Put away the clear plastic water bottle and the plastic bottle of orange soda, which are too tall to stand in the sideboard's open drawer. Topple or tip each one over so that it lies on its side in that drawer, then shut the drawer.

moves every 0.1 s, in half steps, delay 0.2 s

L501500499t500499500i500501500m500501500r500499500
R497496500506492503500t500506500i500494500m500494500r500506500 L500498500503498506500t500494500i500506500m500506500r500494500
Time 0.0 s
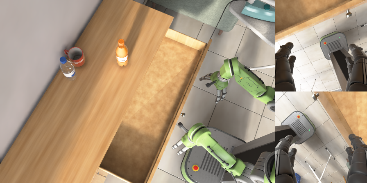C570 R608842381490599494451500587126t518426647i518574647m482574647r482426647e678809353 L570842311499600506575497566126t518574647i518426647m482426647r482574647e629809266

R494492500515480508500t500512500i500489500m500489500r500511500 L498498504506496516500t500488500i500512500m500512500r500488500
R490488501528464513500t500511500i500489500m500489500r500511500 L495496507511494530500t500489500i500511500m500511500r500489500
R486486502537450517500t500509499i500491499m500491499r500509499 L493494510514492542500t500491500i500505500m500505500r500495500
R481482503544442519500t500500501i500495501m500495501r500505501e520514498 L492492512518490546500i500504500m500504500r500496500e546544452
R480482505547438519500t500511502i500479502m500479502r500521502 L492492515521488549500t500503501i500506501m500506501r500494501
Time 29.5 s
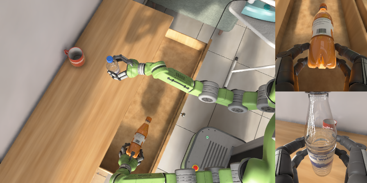C570 R480826404407533516514490599051t518466646i518533646m482536646r482465646e607839375 L503872302525571566590509457054t519537646i518467647m482469646r482535646e564836264

R606492506520480468500 L504538499i502543481m502538486r502459485
R606490506520480468500 L506530500500498500500t499478495i502532489m502528492r502470492
R606492506520480468500 L504520502t500494499i501510498m501509499r501491499
R605492505517480468500 L503512500t500501500i500499500m500500501r500500501
R605494505517482468500 Lt500501500i500499500m500499500r500501500
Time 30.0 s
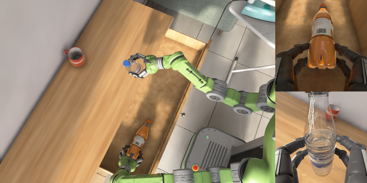C570 R507826405416554509492472596051t518466646i518533646m482536646r482465646e618838377 L503886302526571566590507457055t519537646i518467647m482469646r482535646e564843265

R602498507518480467500e521482508 Lt500501500i500499500m500499499r500501499
R596506513518480467500e514490512 Lt500502500i500499500m500499499r500501499
R588516519518480467500 Lt500506500i500492500m500493500r500505500
R579528530518480467500 Lt500510500i500488500m500485500r500510500
R571540536518480467500 Lt499507500i500490500
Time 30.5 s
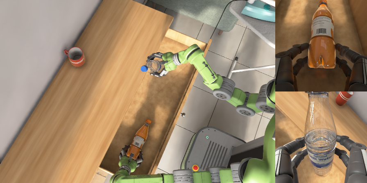C570 R532828406432573507468462587051t518466646i518533646m482536646r482464646e625836379 L503887302526570566590507457061t519541646i518463647m482466646r482539646e564844264

R563552542518482467500 Lt499502501i500495500m500493500r500504500
R559558546518482467500
R557560548518480467500
R556560546520480468500 Lt500499500m500501500
R555562542520480468500
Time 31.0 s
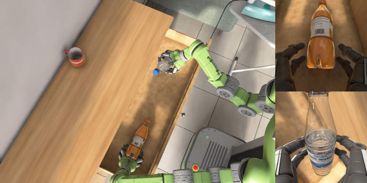C570 R549841416454588510443461573051t518466646i518533646m482536646r482464646e629836381 L503887302526570566590507457079t518548647i518453647m482452647r482547646e564844264

R549564539518482470500 L503498500
R538568530518482470500
R527574521518482470500
R515576511518482470500e493522495 Le496512501
R507570502517484474500
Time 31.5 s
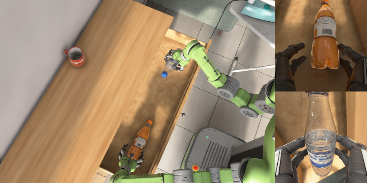C570 R560857426474595519424468557051t518466646i518533646m482536646r482465646e631842381 L503887302526570566590507457079t518547647i518453647m482453647r482547646e564844264

R503556497514488479500
R503540497511492485500 Lt501499500
R501520499
R501504499501498499500
hold
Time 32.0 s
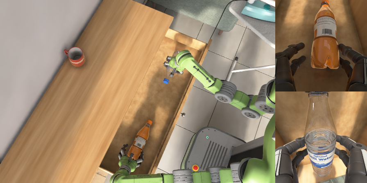C570 R562875428492595529412480542051t518466646i518533646m482536646r482465646e629849378 L503887302526570566590507457079t519548647i518453647m482453647r482547646e564845264

hold
hold
Lt499498499
hold
L500498500
hold
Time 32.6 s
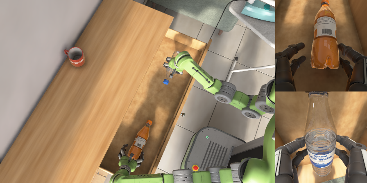C570 R562875428492595529411480542051t518466646i518533646m482536646r482465646e629849378 L503887302526570566590507457078t519547647i518453647m482453647r482547646e564845264

hold
R503500500 L503498500t500500501
R503518500
R503538500
R503554500
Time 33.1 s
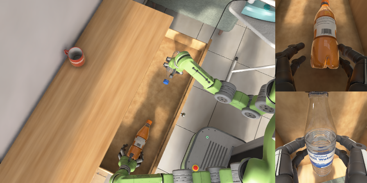C570 R562875428492595529411480542051t518466646i518533646m482536646r482465646e629850378 L503887302526570566590507457078t518547646i518453647m482453647r482547646e564845264

R501554499t500520495i500467490m500466490r500534490
R503542500t500507499i500488498m500488498r500512498 Lt500498500
R503524500t500499500i500500501m500501500r500500501
R503508500t500499500i500501500m500501500r500499500
Rt500499500i500501500m500501500r500499500
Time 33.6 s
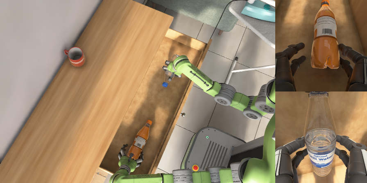C570 R562888428492595529411480542052t518466646i518534646m482536646r482464646e631857377 L503887302526570566590507457079t518548647i518453647m482453647r482547646e564845264

Rt500499500i500501500m500501500r500499500
Rt500495500i500506500m500505500r500495500
Rt500488500i500513500m500511500r500489500 Lt501499500
Rt500490500i500511500m500509500r500491500
Ri500506500m500505500
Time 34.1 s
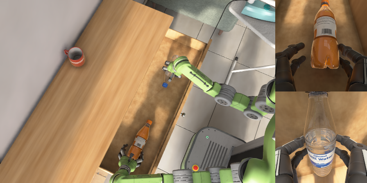C570 R562889428492595529411480542063t518460646i518539647m482541647r482459647e631857377 L503887302526570566590507457078t518547647i518453647m482453647r482547646e564845264

Rm500501500r500499500
hold
Lt499499500
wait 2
L503496500
R500490500 L503488500
R500478500t500500501e490496504 L503476500
R503480500
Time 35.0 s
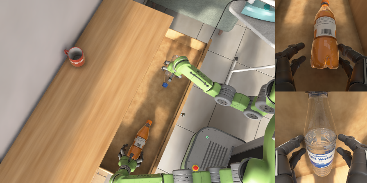C570 R562888428492595529411480542080t518452646i518548647m482548647r482452647e631857377 L503886302526570566590507457078t518547647i518453647m482453647r482547646e564845264

R503492500 Lt500501500
hold
hold
hold
hold
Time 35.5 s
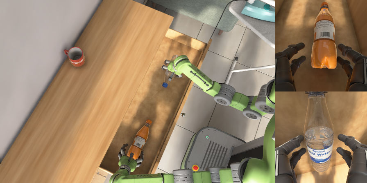C570 R562886428492595529411480542080t518452647i518548647m482548647r482452647e631857377 L503884302526570566590507457078t518547647i518453647m482453647r482547647e564844264

hold
hold
hold
Lr500499500
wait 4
R503482497 L502482496
R504462496 L500464492
R505444493499502501500e494480503 L498444486e492468494
R506436492498504504500e490486504 L498432483500498500500e492464491
R505436490495510507500e487492507 L498414483500492500500e498456491
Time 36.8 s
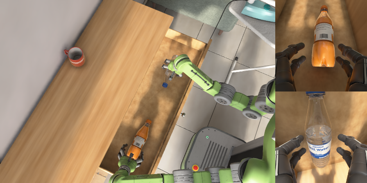C570 R563880427492595529412479542080t518452647i518548647m482548647r482452647e630854377 L503878301526570566590507457078t518547647i518453647m482453647r482547647e564839264

R506442489493514510500e487494507 L502406485501488499500e506454489
R509456486489522515500e490496509 L509406486503482500500e517462489
R511468485488526519500 L515410489504476499500e526476490
R511476485488530522500 L517420492504470499500e533496492
R511476485486530523500 L517432492504468499500e536508492
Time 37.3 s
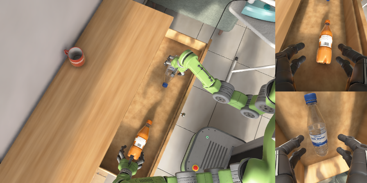C570 R563867424486596525420474554080t518452647i518548647m482548647r482452647e628852379 L502858297518570570594508468078t518547647i518453647m482453647r482547647e566831261

R509478483486530523500 L519446494506468497500
R509478483486530523500 L517454495506470497500
R511480482486530523500 L514466495504476499500
R511478482486530523500 L512474495503482500500
R511478482486530523500 L507486499503490500500
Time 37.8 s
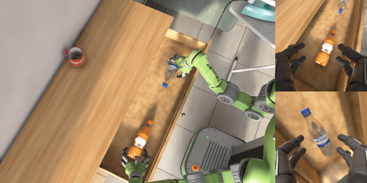C570 R565861419471594520447467578080t518452647i518548647m482548647r482452647e635852377 L506842295497566575600507497078t518547647i518453647m482453647r482547647e577833259

R509478483486530523500e520510492
R511480482486530523500
R514482479486528523500 L503498500
R518482470486528523500
R526486460486530523500
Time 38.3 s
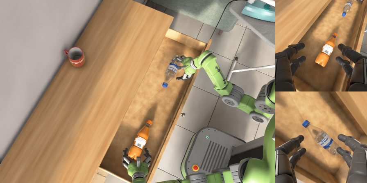C570 R567856414456588519477469592080t518452647i518548647m482548647r482452647e642854374 L506840295494566575600507502078t518547647i518453647m482453647r482547647e578834259

R535492446485530522500
R541498438485530522500
R544502433485530522500
R547504430488530522500
R547504427488528522500
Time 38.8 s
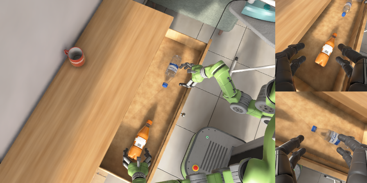C570 R576854400444580522509479597080t518452647i518548647m482548647r482452647e656861364 L507840295494565575600507502078t518547647i518453647m482453647r482547647e578834259

R547504427486528521500
R545510431485528519500
R545518437485526516500
R541538447487520509500
R536558459489514500500
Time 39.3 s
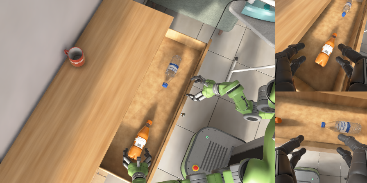C570 R586855384436572528534493594080t518452647i518548647m482548647r482452647e672868356 L507840295494565575600507502078t518547647i518453647m482453647r482547647e578834259

R525580474489508491500
R513592488489504485500
R497588500491502484500
R483572508493500487500
R467546517496500493500
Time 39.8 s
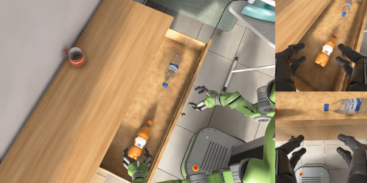C570 R592875376443578527543500590080t518452647i518548647m482548647r482452647e688874356 L507840295494565575600507502078t518547647i518453647m482453647r482547647e578834259

R452526525
R436510531501500504500
R419506539505498509500
R406506545505498512500
R402504550505498514500
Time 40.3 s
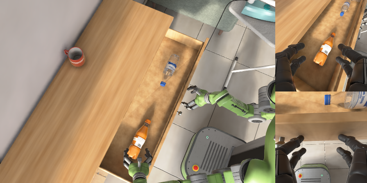C570 R579881382444578527543500590080t518452647i518548646m482548647r482452647e676876356 L508840295494565575600507502078t518547647i518453647m482453647r482547647e578834259

R400504548506498516500
R402502547506500516500t501500499
R403500548506500516500
R403500548506498516500
R403498548506498516500i500499502
